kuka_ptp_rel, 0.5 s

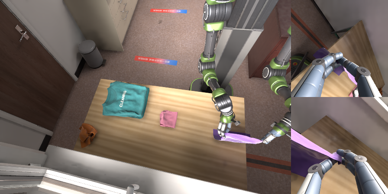R joints -16 9 106 23 -88 57, 625 -51 951, 75 1 -66, 43 -76 48, 0, tips 0 -5 145, 12 1 147, -12 3 147. L joints 5 8 110 42 -67 133, 622 172 978, 38 -20 -91, 67 -62 41, 0, tips 0 4 146, 12 -1 146, -12 -2 147. Torso joints 649. Base. Camera 943 -348 2022, -41 -20 -89, -22 97 -11

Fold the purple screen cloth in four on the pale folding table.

R: PTP_REL {A1 0.69, A2 3.73, A3 -9.12, A4 0.63, A5 3.18, A6 -1.98}
R: GRIP(0.2)
L: PTP_REL {A1 -0.15, A2 2.77, A3 -8.36, A4 1.39, A5 3.46, A6 -3.52}
L: GRIP(0.3)
